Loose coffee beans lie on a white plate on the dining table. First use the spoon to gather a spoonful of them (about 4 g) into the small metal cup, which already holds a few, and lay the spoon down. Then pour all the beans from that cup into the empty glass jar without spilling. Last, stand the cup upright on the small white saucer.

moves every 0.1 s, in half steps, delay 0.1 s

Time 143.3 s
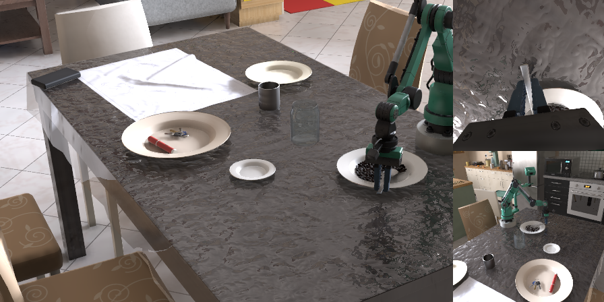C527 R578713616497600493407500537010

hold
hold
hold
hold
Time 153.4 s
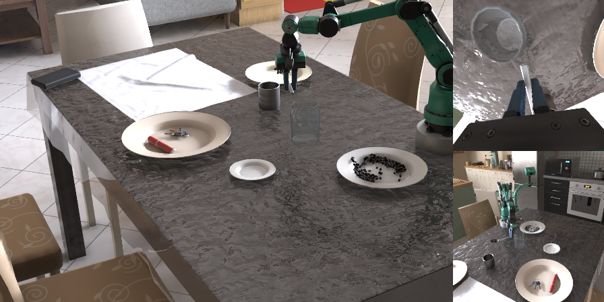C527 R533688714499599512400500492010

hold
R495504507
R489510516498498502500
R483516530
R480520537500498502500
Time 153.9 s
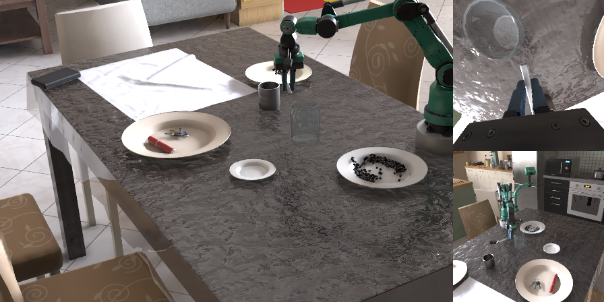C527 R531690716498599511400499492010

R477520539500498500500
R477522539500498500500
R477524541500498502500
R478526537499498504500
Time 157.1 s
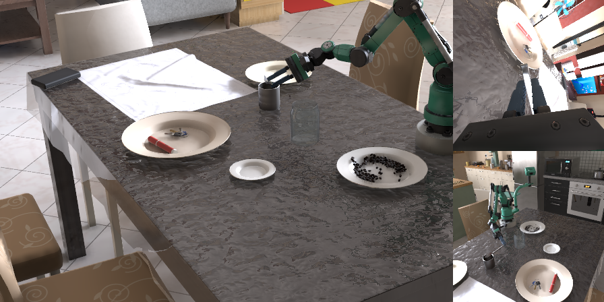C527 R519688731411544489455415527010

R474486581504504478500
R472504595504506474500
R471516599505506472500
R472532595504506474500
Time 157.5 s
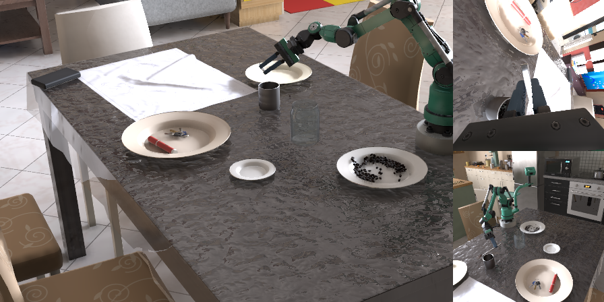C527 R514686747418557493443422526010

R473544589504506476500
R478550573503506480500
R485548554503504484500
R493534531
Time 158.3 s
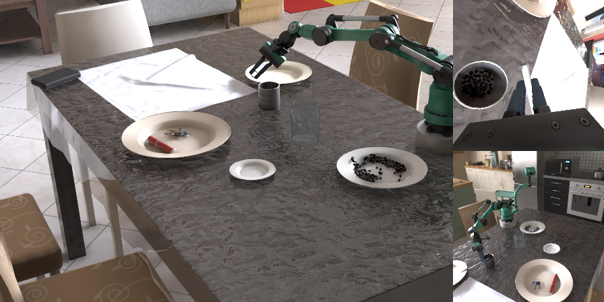C527 R508698767430572497431433527010

R539466474507492481500
R557464461511488473500
R568474457513486470500
R575490454514484466500
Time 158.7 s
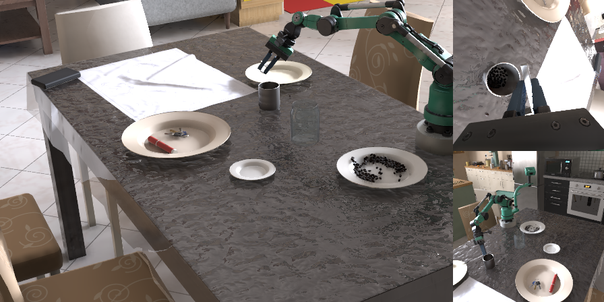C527 R519691760443582498419444517010

R572506455514484466500
R565520460512484467500
R561530464512484467500
R556542469514484466500
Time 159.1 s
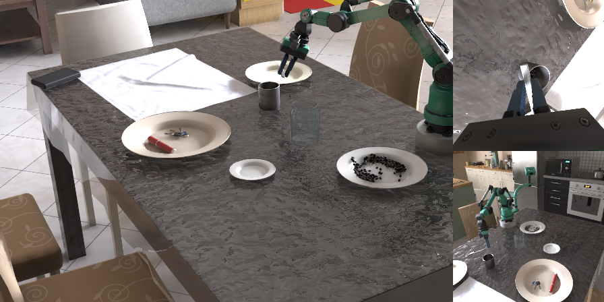C527 R533695751464593501407464503010

R549550472514484466500
R540560478514484466500
R531568485512484467500
R519574493511486471500
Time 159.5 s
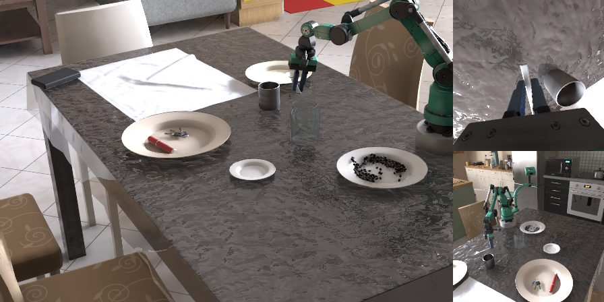C527 R542707747487599508401488490010

R508574499510488475500
R502558502507494485500
R500538500
R498518500
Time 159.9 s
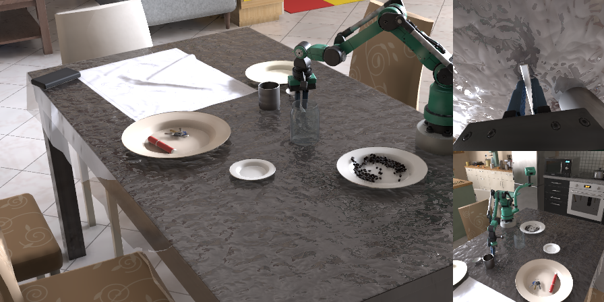C527 R543719747498599512401500484010

hold
R500500502500498500500
hold
R500500500500500500500
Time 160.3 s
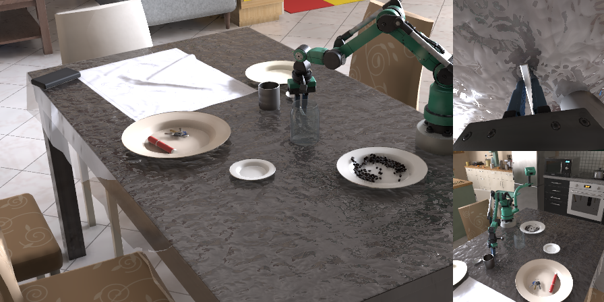C527 R543720747498599512401500483010

R500500500500502500519
hold
R500500500500500500500
hold
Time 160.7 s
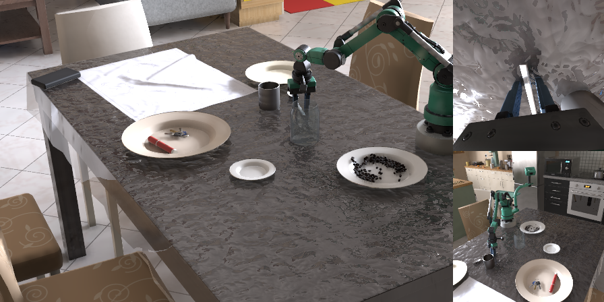C527 R543720747498599512401500484028

hold
hold
R500478500506498501540
R500456500512494504540
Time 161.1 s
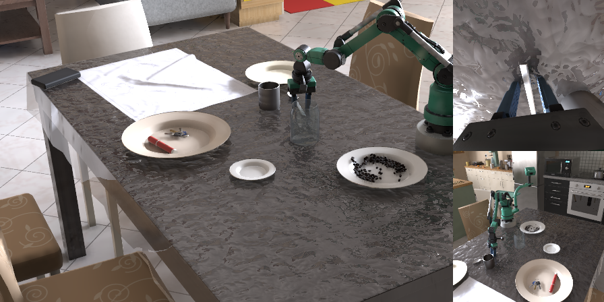C527 R543720747498599512401500484039

R501442496519490505526
R499440492527488509500
R487442494531486509500
R471446501531486509500
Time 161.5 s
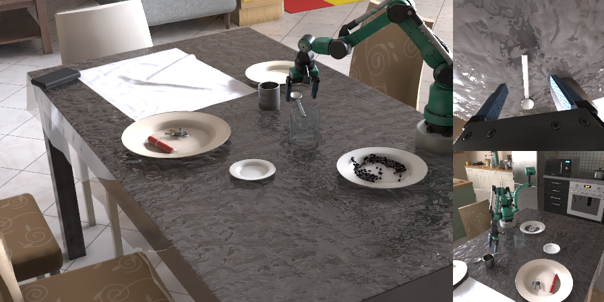C527 R542708746492596527403498477075

R451448512531486509500
R436456522531486509500
R426468532531486509500
R427482538531486509500
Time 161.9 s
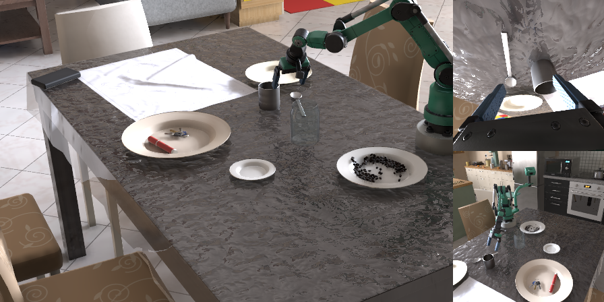C527 R530697750481586548406499465076

R443496535527488509500
R465508527519490507500
R486508514510494504500
hold
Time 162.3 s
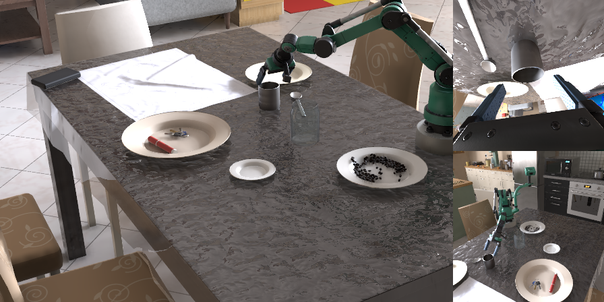C527 R521697755474577558409500459076

R500502500
hold
hold
R496522510
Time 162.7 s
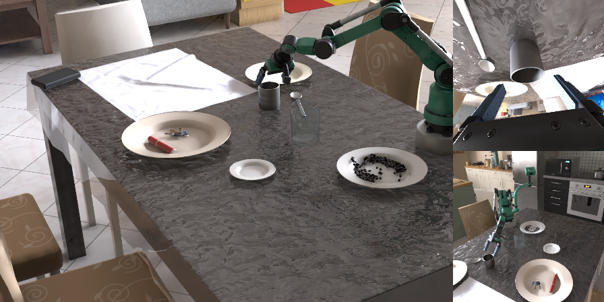C527 R521698755473577558409500459076

R493544519
R489560527
R487562526
R488552522
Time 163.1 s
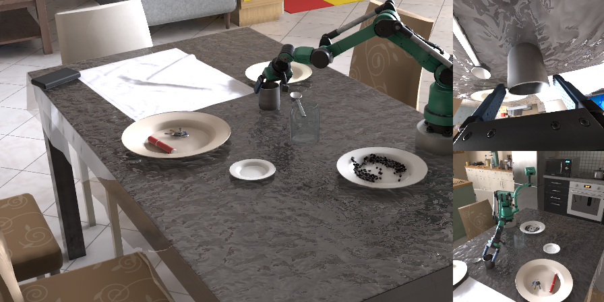C527 R519707759473577558409500459076

R493536515
R497520508
hold
hold
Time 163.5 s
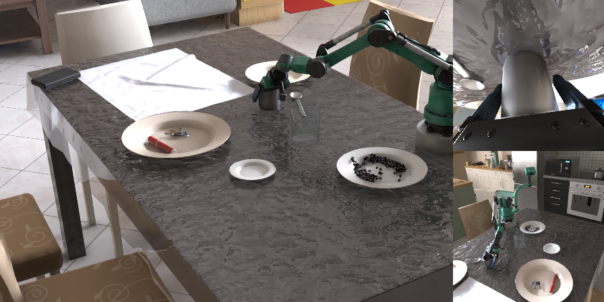C527 R518713762474577558409500459076

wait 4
R500500500502500500460
R500500500502500500460
R500500500500500500460
hold
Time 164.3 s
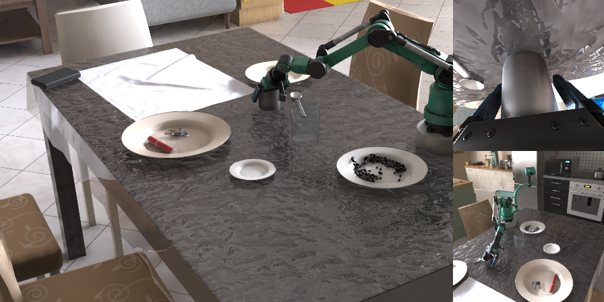C527 R518713762473576559409500459076

hold
hold
R500500500500500500490
R500500500500500500490
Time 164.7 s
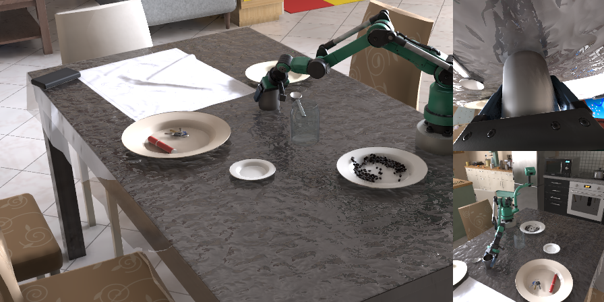C527 R518713762473577559409500459062

R500500500500500500490
hold
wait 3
R500482498492500501500
R499464494484500501500
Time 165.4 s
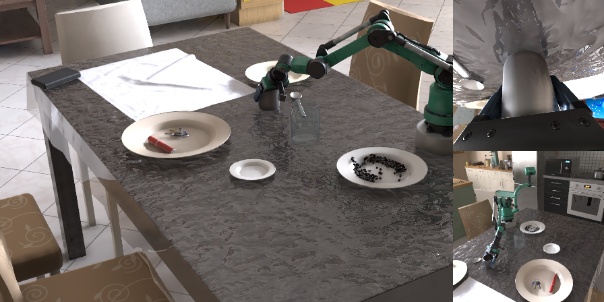C527 R518713762473577559409500459062

R499454484476498500500
R497452471467496501500
R497446457464496500500
R499446447462496500500
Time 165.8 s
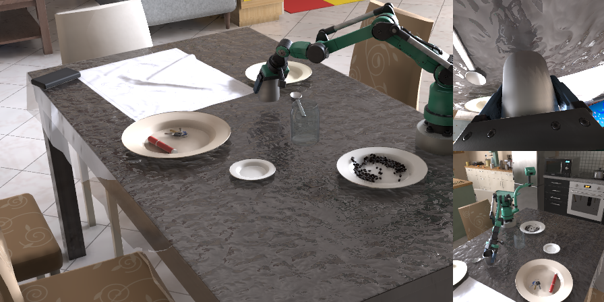C527 R518705759473585545410493458062

R501448435462496500500
R504446428461496502500
R508446418461496502500
R511448411462496500500
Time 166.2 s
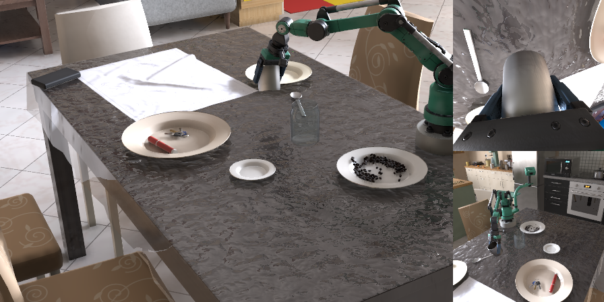C527 R518694746472594519411481459062

R516454405462496500500
R521458402464498500500
R527466399464498500500
R531472398461496502500
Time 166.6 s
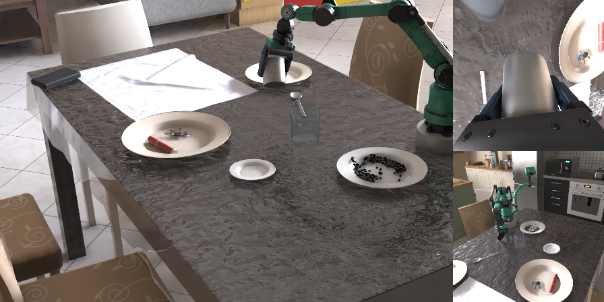C527 R521684727471595493412471464062

R536480396459496501500
R539488399462496500500
R541498403462496500500
R539506411462496500500
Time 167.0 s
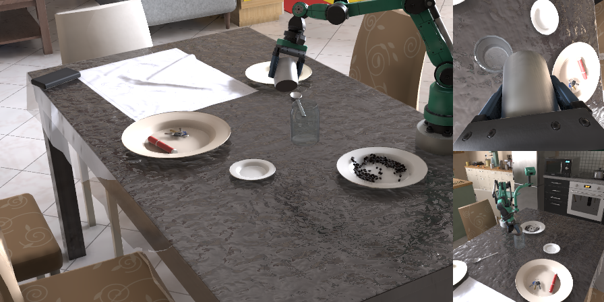C527 R528679705471590466413461471062

R540514420462496500500
R538522429462496500500
R534528443462496500500
R527530460464496500500
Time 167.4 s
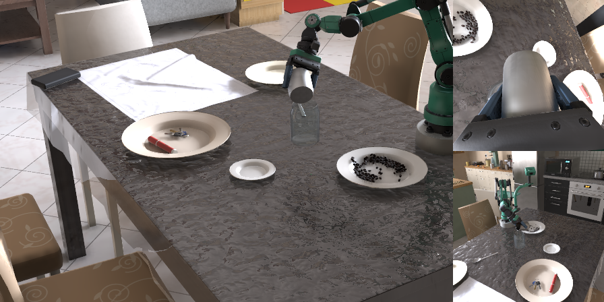C527 R537682687472575440414453481062

R515524480469498501500
R507518493478498500500
R502510500488498500500
hold
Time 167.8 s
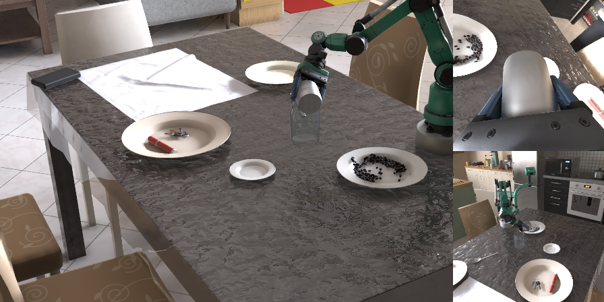C527 R540687683474562426414450489062

hold
hold
R500494502486500498500
R499488504472500497500
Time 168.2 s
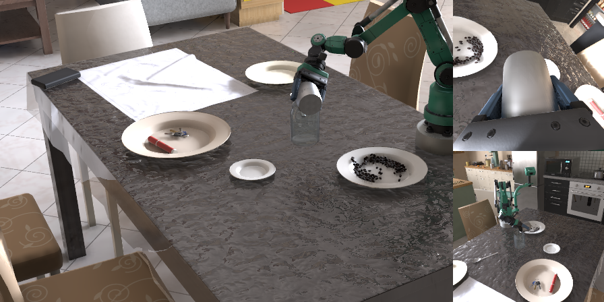C527 R540687683474561425414450489062

R501486508462500498500
R501486508460500497500
R499488508462500498500
R498488510462500496500
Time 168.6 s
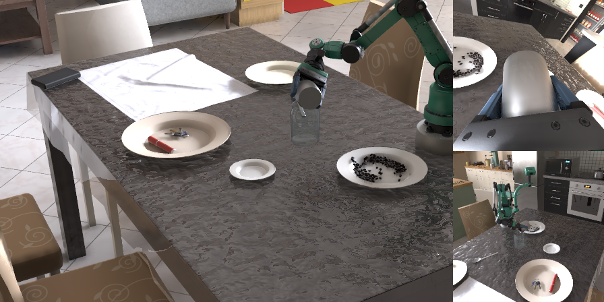C527 R540684684475542413413451501062

R498488510462500496500
R500488512460500497500
R500490512460500497500
R500490512462500498500
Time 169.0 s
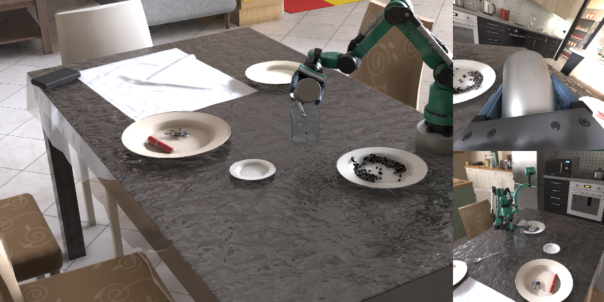C527 R540682687475513404412456516062

R498492512464500496500
R498494510470500497500
R499496506482500499500
hold
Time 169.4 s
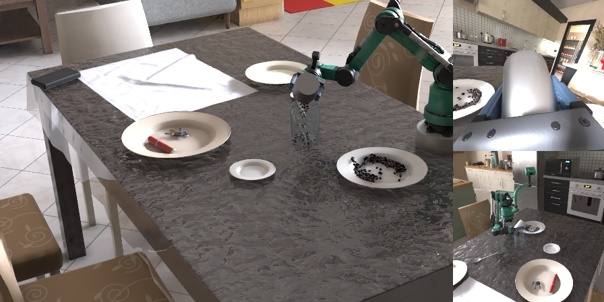C527 R540680689475493403411462525062

R500500500
hold
hold
hold
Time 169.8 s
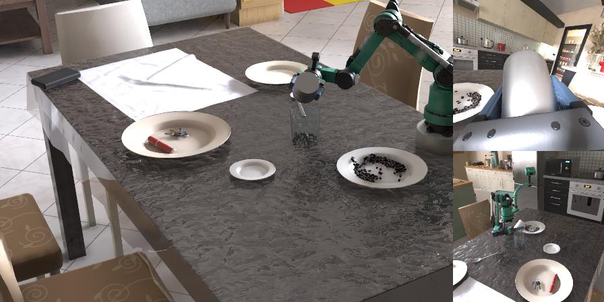C527 R540680689475490404411463527062

R498496498512500502500
R499494494524500504500
R496494489532498505500
R492496487536498506500
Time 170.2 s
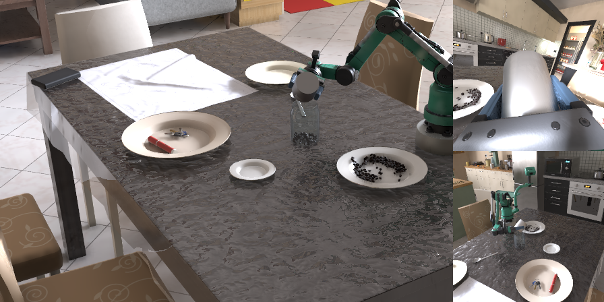C527 R540680688476500403412459522062

R489498484537498506500
R487502482537500506500
R483506479539500507500
R479508478539500507500
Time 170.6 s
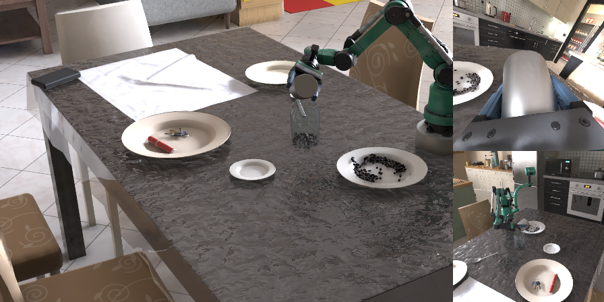C527 R538679685476522405413451510062

R477508478537498506500
R475510478537498506500
R474514475537498506500
R472516473539500507500
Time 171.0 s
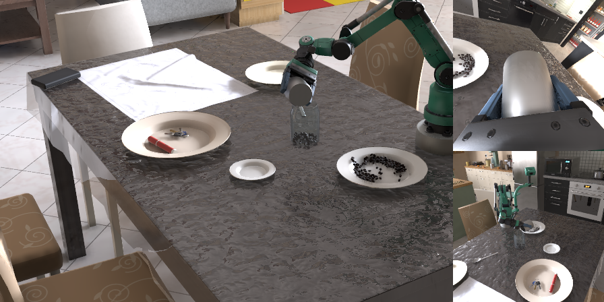C527 R533681681476546415416447495062

R472516473539500507500
R470518475539498507500
R468520474537498506500
R468518474537500506500
